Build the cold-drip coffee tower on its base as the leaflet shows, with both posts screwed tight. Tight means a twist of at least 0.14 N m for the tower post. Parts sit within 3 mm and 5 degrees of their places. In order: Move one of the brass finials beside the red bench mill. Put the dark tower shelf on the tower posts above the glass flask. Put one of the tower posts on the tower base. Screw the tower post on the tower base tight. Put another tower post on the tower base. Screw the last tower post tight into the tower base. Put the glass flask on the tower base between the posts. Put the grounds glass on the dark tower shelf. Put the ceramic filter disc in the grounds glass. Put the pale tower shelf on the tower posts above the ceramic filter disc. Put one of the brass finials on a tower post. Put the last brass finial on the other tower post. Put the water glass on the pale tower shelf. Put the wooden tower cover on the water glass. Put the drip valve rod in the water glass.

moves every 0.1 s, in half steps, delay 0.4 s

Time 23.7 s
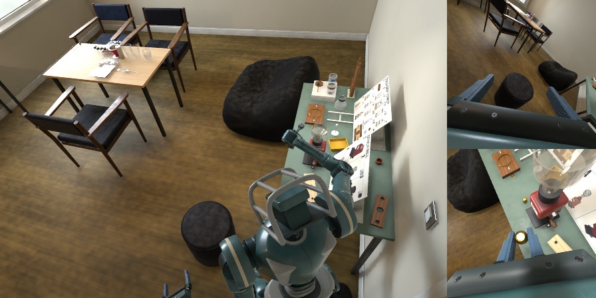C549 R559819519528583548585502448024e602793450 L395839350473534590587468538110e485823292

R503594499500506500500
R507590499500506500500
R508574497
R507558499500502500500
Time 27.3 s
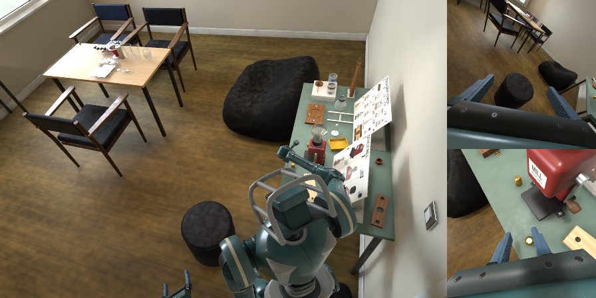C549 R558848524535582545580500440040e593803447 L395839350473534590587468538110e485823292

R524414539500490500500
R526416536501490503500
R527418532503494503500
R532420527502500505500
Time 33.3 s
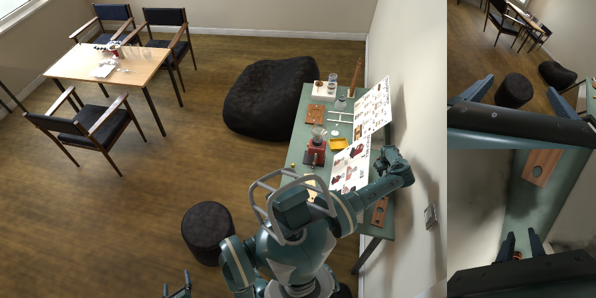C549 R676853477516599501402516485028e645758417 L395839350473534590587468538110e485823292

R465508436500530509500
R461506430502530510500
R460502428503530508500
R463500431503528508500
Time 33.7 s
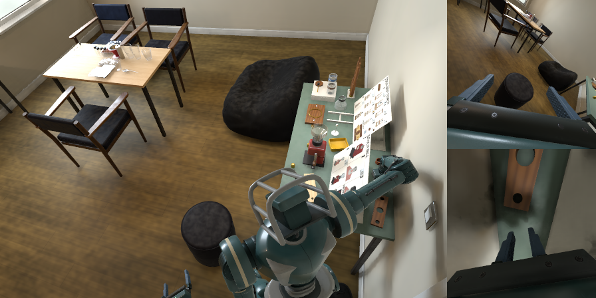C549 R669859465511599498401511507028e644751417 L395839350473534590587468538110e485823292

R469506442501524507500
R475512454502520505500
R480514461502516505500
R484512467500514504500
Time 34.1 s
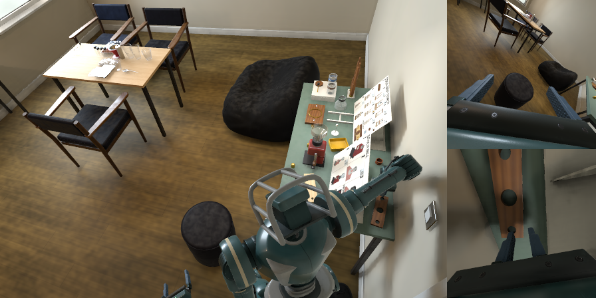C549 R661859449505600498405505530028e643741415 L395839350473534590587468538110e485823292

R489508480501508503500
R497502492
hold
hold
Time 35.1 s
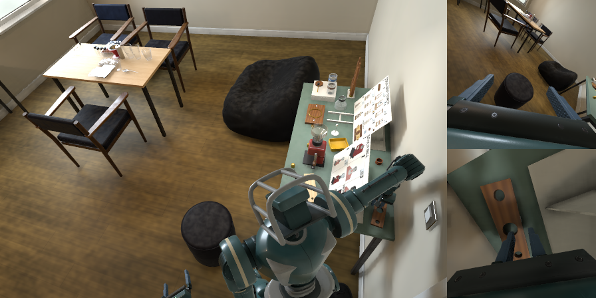C549 R655862437500600500411500546028e643737412 L395839350473534590587468538110e485823292

R501530498
R500518500
hold
hold
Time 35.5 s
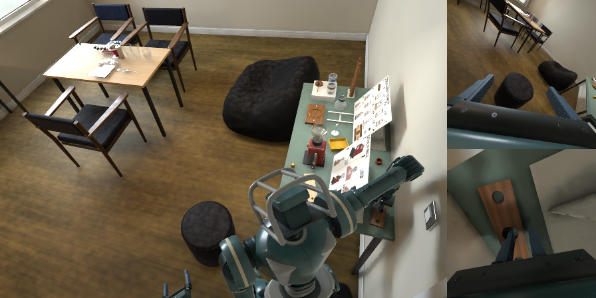C549 R655867436500600500411500546028e643740413 L395839350473534590587468538110e485823292

R500500500500500500472
hold
hold
hold
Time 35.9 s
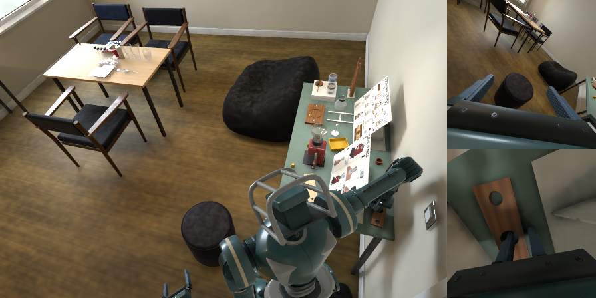C549 R655870436500600500411500546028e644743414 L395839350473534590587468538110e485823292

hold
hold
hold
hold
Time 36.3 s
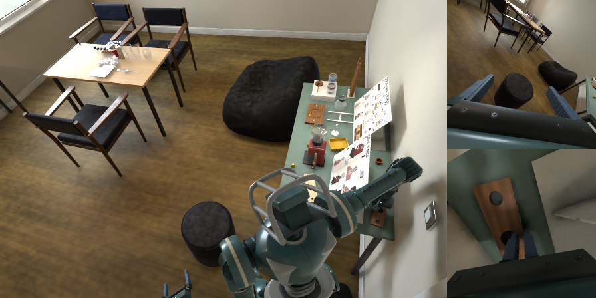C549 R655870436500600500411500546011e644743414 L395839350473534590587468538110e485823292

R500486500e494486504
R500474500
R500470500
R498476499
R501486498
hold
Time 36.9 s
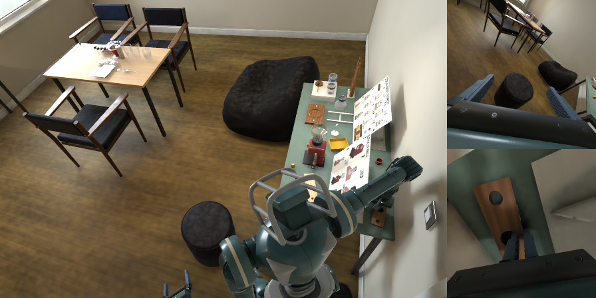C549 R655867436500600500411500546011e643741414 L395839350473534590587468538110e485823292

hold
hold
R500496500 L500496500
R500484500e499484502 L500486500e500484500
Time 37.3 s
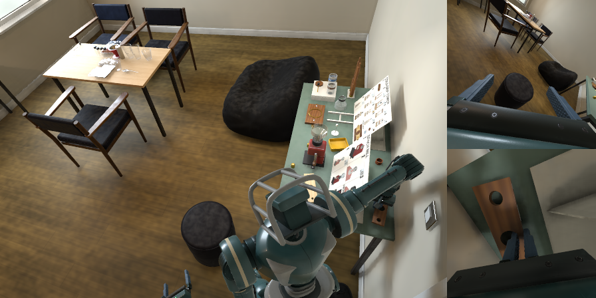C549 R655864435500600500411500546011e643738413 L395839350473534590587468538110e485823292

R500468500e499468502 L500470500e499468502
R502456501e500456500 L500458500e500458500
R500448500e499450497 L500448500e499456497
R500450500e499450497 L500450500e499456497
R500456500e500456500 L500456500e500458500
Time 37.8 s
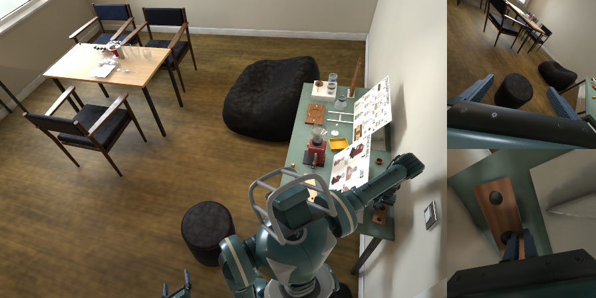C549 R655860435500600500411500546011e642734413 L395835350473534590587468538110e485819292

R500460500e500460500 L500460500e500458500
R500460500e500460500 L500462500e500460500
R500462500e499462502 L500464500e500460500
R500464500e501464503 L500464500e499462502
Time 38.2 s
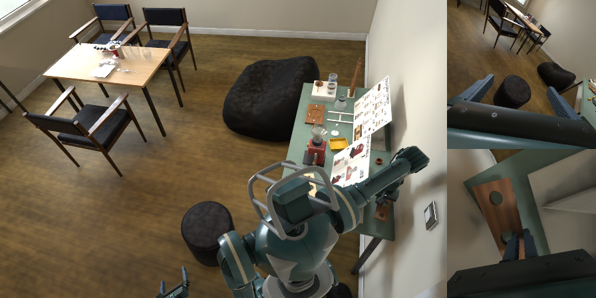C549 R655850436500600500411500546011e642725413 L395825350473534590587468538110e485812291

R500472500e503470503 L500472500e500464504
R500484500e503484503 L500486500e500478504
R500496500
hold
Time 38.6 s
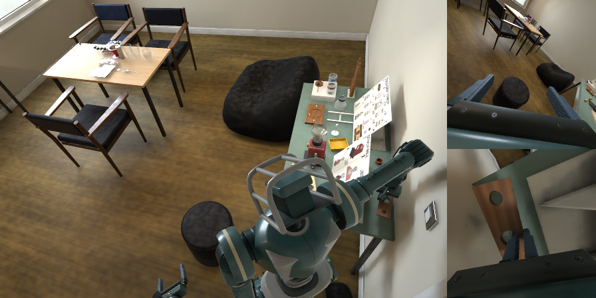C549 R655841436500600500411500546011e642715413 L395815350473534590587468538110e485801291

hold
hold
R500474504 L495494517493508506460
R503448508 L490490537484516511460
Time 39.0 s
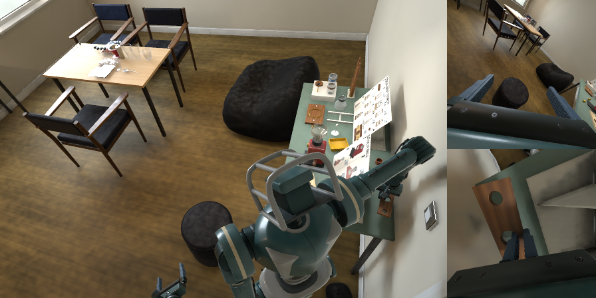C549 R655839436500600500411500546011e643713413 L395814350473534590587468538110e485798292

R503428512 L490486548479520513460
R505420513 L493482550478522514460
R507416514 L496476549476522514460
R504416515e483450460 L499474546476522514467
R504414515e484454458 L501476547476522514500
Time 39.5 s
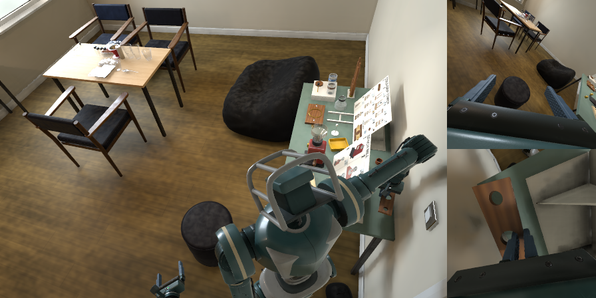C549 R656833437500600500411500546011e641708412 L394813354477538589590474535097e480798291

R503414517e482458461 L501476547476522514500
R494420524e486468463 L504474545478524514500
R480426530e487474470 L508476547478524514500
R463442538e490484483 L508480545478524514500
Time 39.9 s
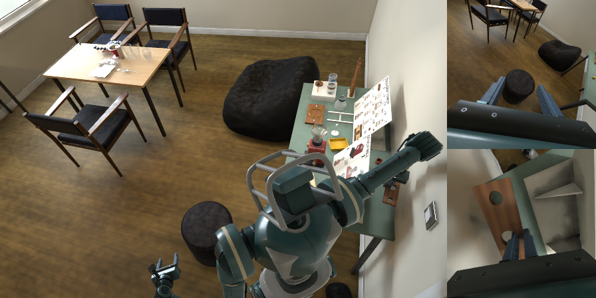C549 R656815440500600500411500546011e638696404 L393808365487552584597489522061e467795287

R448458547e490490502 L509482543478522514500
R440472552e494498513 L512484542477522516500
R438480551e500504515 L513486545479524517500
R447488540500500500500e498504519 L515490546479522517500
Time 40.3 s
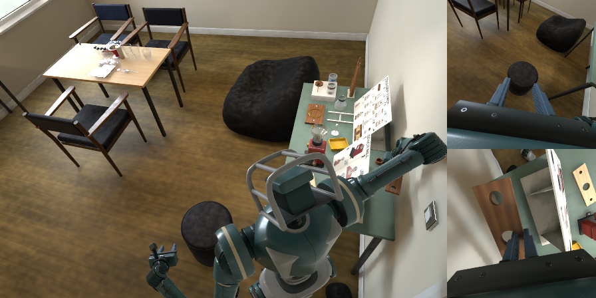C549 R655797445500600500411500546011e634688396 L394803375495566575600502505046e450791286

R463490529 L518492548479522517500
R480496515 L521496551481524518500
R493498506 L523496556483524519500
L527498562483524519500
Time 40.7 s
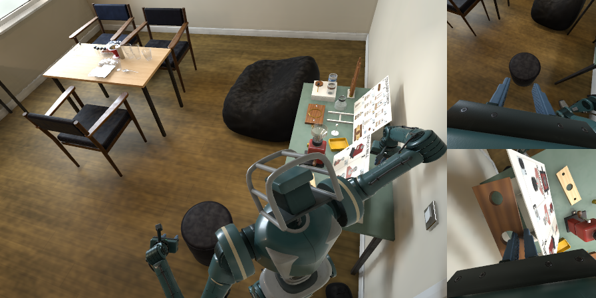C549 R642790456500600500411500546011e633687398 L397800385499577564598513486046e432784289

L529500563484522517500
L522498549490516513500e436404555
L516498533494512508500e461426539
R501500498 L513498525496508505500e476460535
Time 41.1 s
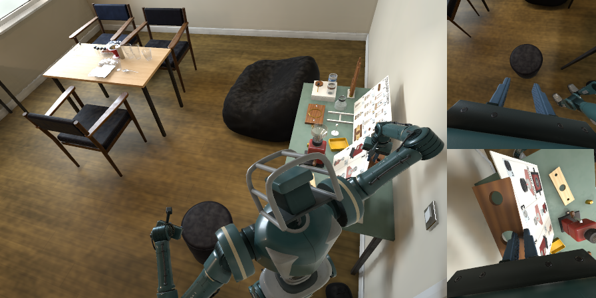C549 R637789460500600500411500546011e632687401 L402799398497587550590524463046e409768301

L508498526496506505500
L510500526496508505500
L514500528497508507500
L518496539493512510500
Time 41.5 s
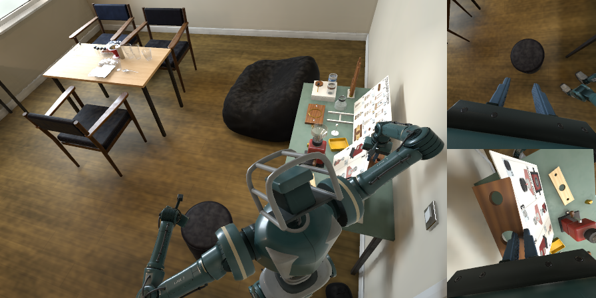C549 R637789460500600500411500546011e632687401 L407799408494590542582528451046e399752311

L523488556487516514500
L521482557486518516500
L515478544488516512500
L507484523492510508500
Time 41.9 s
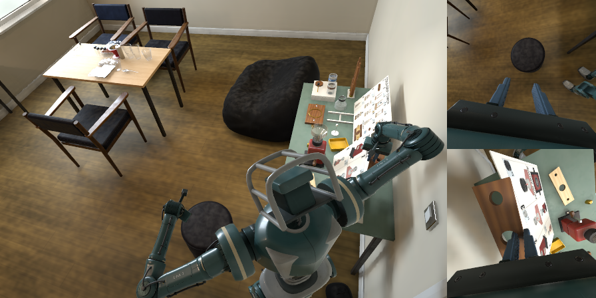C549 R637789460500600500411500546011e632687400 L409799413492591540579530446046e398760318

L503494508
hold
hold
hold
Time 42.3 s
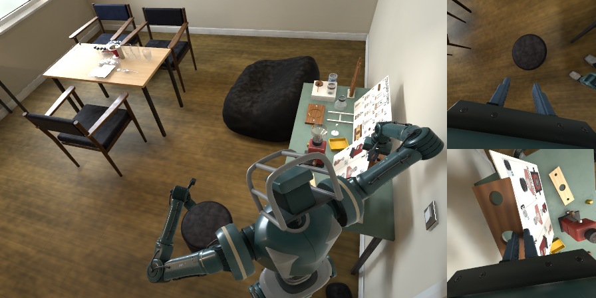C549 R637789460500600500411500546011e632687400 L413795424487594532568532434046e400770339

B501502501
B502504502
L498500499 B503506503
B505509504
B506511505
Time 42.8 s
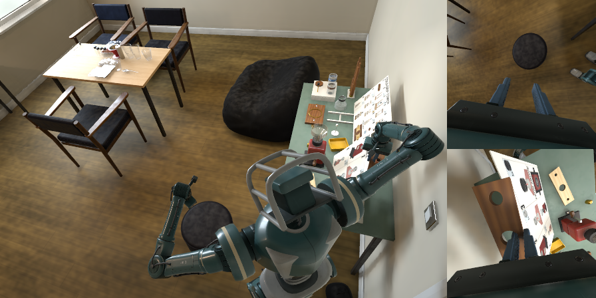C549 R637789460500600500411500546011e632687401 L413794425487594532566532432046e400771341

B507513506
B508515508
B509518509
B511520509
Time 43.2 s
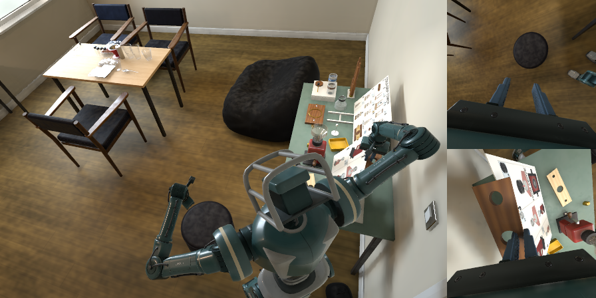C549 R633789461500600500411500545011e629687402 L410794424486594532567532433046e397771340

B512522510
B513524512
B513526513
B514527513
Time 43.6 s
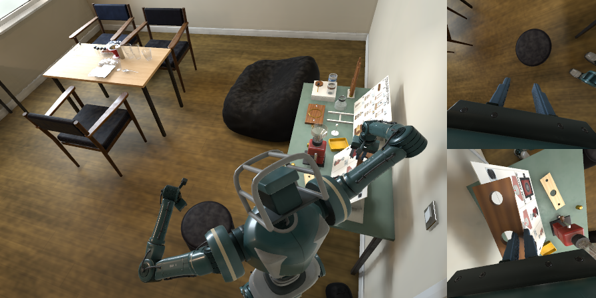C549 R621789465500600500410500543011e617687405 L399794422485594531569532435046e387771337

B515529514
B516531515
B517532515
B518534516
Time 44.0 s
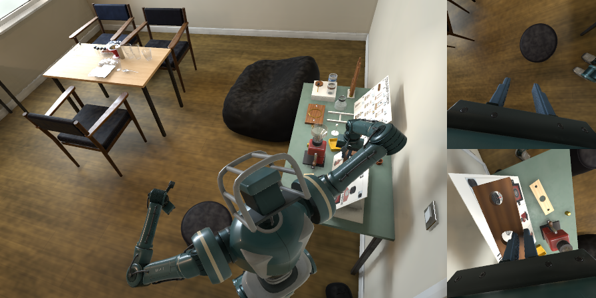C549 R604789469500600500408500539011e602687410 L384794418484594531571532437046e375771332

B518535516
B518536517
B519537518
B520538518
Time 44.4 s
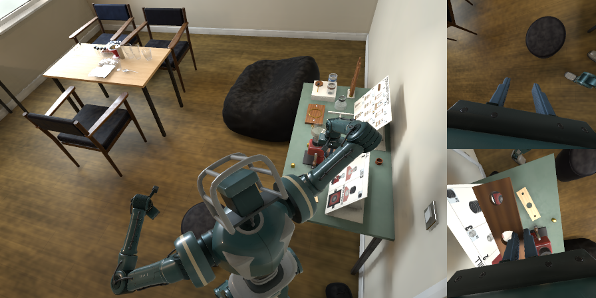C549 R586789473500600500407500536011e588687413 L367794413483594530574532440046e364771328

B520538518
B520539519
B520539519
B520539519
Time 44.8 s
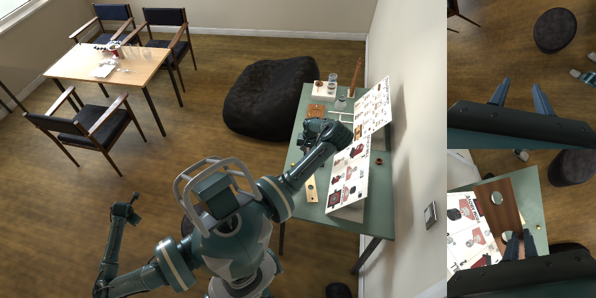C549 R558789477500600500405500530011e560687418 L344794404481594529577532445046e343771318

B521540519
B521540519
B520539519
B520539519
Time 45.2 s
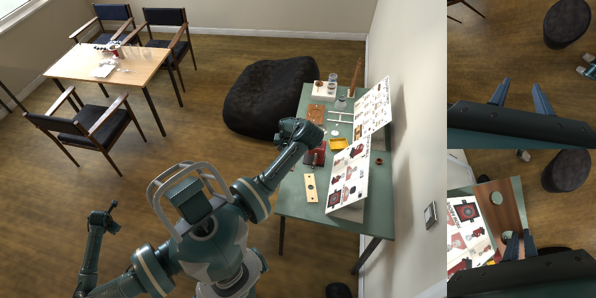C549 R531789480500600500403500524011e537687421 L321794394480594528580532449046e326771308

B520539518
B520538518
B519537518
B519536517
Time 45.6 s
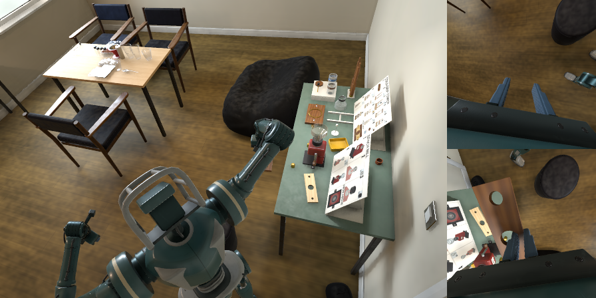C549 R503789481500600500402500519011e513687423 L299794383478594527583532454046e308771297

B518535516
B518534516
B517533516
B516531515
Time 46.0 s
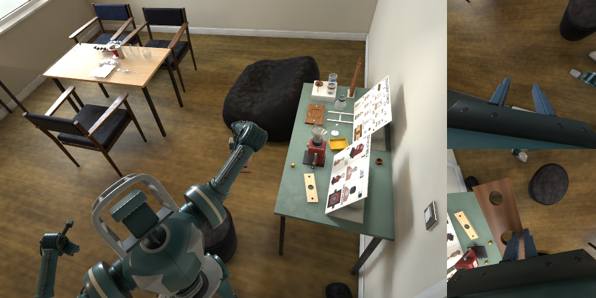C549 R480789481500600500401500514011e495687423 L281794373477594525585532458046e296771289

B515530514
B515528514
B514526513
B513524512
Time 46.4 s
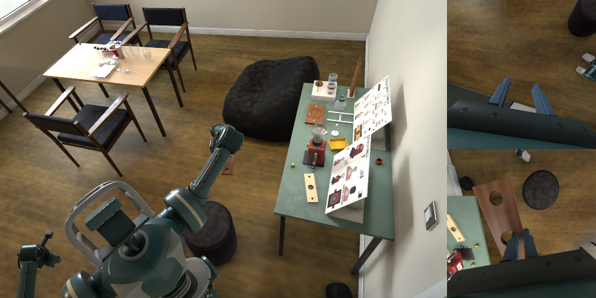C549 R453789479500600500400500508011e470687422 L261794360476594524587532463046e280771276

B512523511
B511521510
B510519508
B508516507
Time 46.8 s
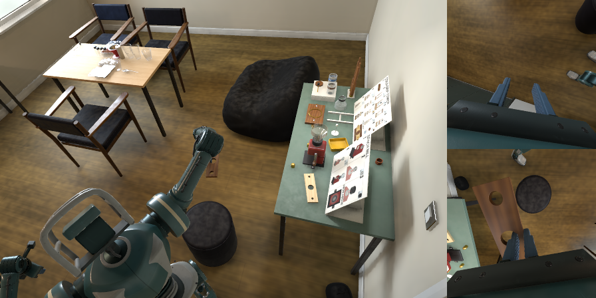C549 R436789477500600500400500504011e457687421 L248794351475594523589532467046e272771269

B507514507
B506511506
B505509505
B504507503
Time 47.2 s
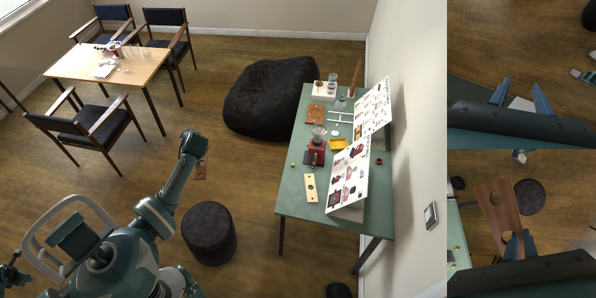C549 R422789474500600500400500501011e444687419 L237794343474594522590532469046e264771262

B503505502
hold
hold
hold
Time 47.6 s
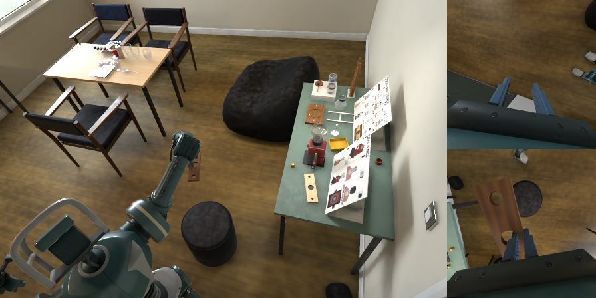C549 R413789473500600500400500499011e436687418 L231794338474594522590532471046e259771257

hold
hold
hold
R499502497500498500500
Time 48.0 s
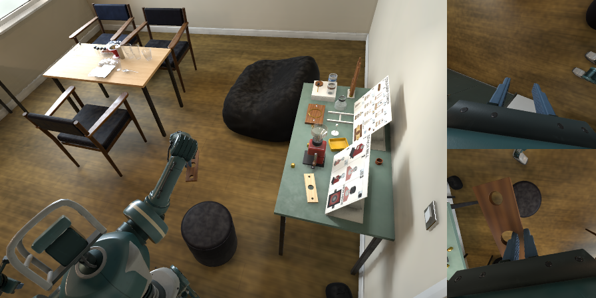C549 R412789473500600500400500499011e436687418 L230794337473594522590532471046e258771257

R498506490500494500500
R495512482500488500500e515508496
R491518476500484500500e523516493
R485524469500478500500e527520494
R477526463500472500500e530526496
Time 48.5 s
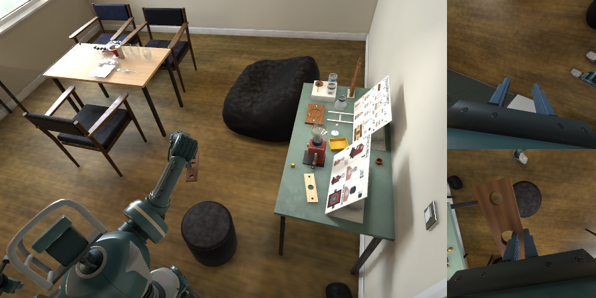C549 R412789473500600500400500499011e436687418 L230794337473594522590532471046e258771257

R470526460500466500500e534536498
R463526460498460499500e536548503
R456524461498456499500e538558508
R453520464500454500500e535564511
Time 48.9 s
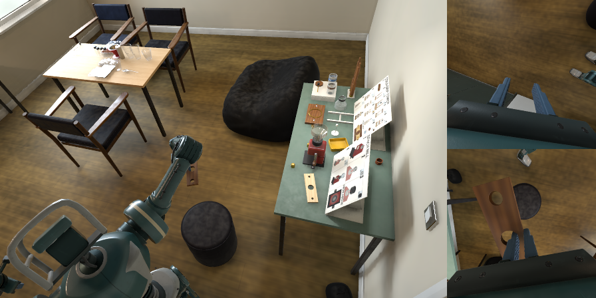C549 R410793467500600500401500486011e440690417 L230794337473594522590532471046e258771257

R451514467500452500500e528568515
R449510471500452500500e522572519
R446506474500452500500e514574524
R445502476500450500500e502574529
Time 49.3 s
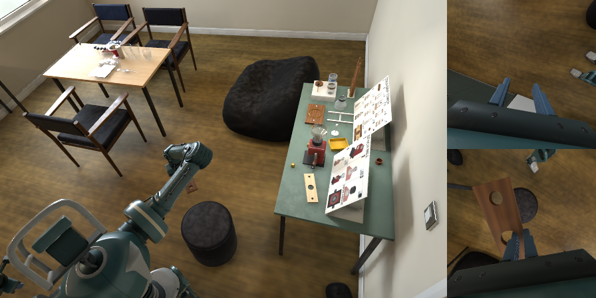C549 R402799458500600499410499457011e448700417 L230794337473594522590532471046e258771257

R446496478500446500500e495568531
R447492481500446500500e488558532
R447488485500446500500e477556536
R448482488500448500500e473546536
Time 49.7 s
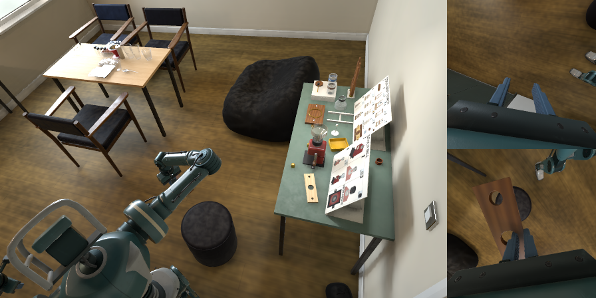C549 R389801451500600499435499424011e453720423 L230794337473594522590532471046e258771257

R449478491500448500500e470538537
R453474492500450500500e465528535
R458472497500454500500e466516533
R461472498500456500500e468510527
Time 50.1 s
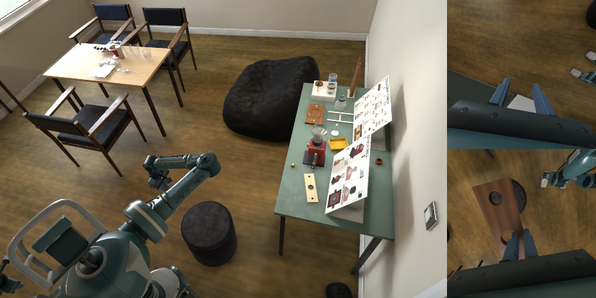C549 R378799447500600499467499406011e450730429 L230794337473594522590532471046e258771257

R466470498500460500500
R471472500500468500500
R475474502502474501500
R482478501502478501500
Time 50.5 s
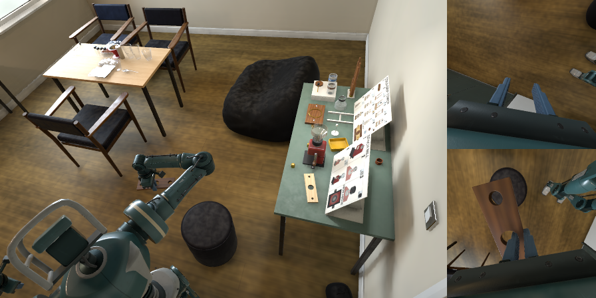C549 R367793446500600500510500400011e441737438 L230794337473594522590532471046e258771257

R487484501500484500500
R491490500500490500500
hold
hold
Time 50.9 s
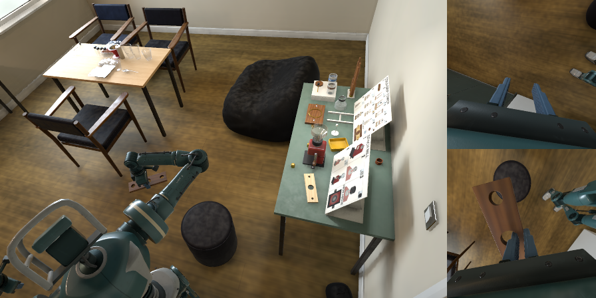C549 R361788445500600500531500405011e436737441 L230794337473594522590532471046e258771257

hold
B501500499
B505501496
B510502492
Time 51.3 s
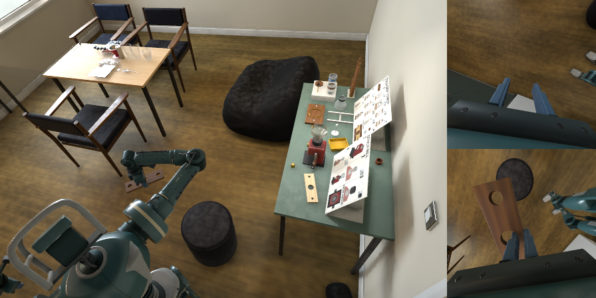C549 R359785446500600500539500408011e434738442 L230794337473594522590532471046e258771257

B515503488
B519503484
B524504480
B529505477
B533506474
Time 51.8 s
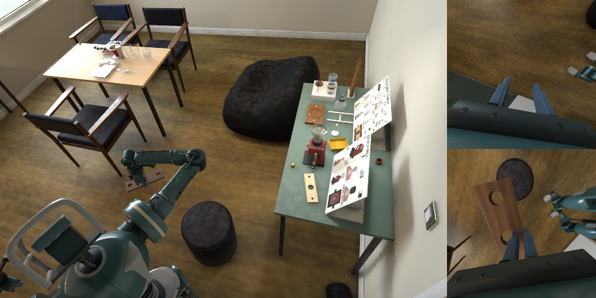C549 R359785447500600500538500408011e434738442 L229794340474594522590532470046e255771259

B537507470
B542507466
B546507463
B549508460
